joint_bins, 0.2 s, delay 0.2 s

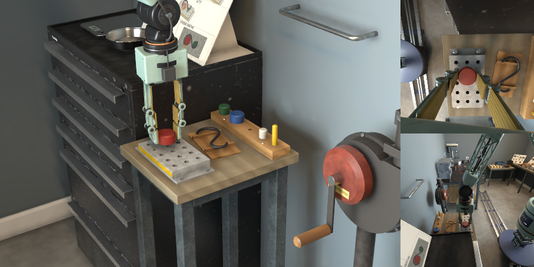R joints -2 43 112 0 25 -79, 745 31 40, 0 0 -100, 99 -15 0, 53. Torso joints 143. Camera -6 -1423 858, 45 77 -45, 85 -52 -3

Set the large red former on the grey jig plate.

128 129 128 128 127 128 62 128
